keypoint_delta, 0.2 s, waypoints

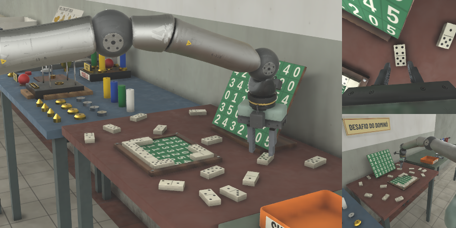R 229 435 1184, 7 99 14, 88 0 -47, 40. Base. Camera 475, 0 28 96, 100 0 0

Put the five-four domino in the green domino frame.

R505502499500500500500500500
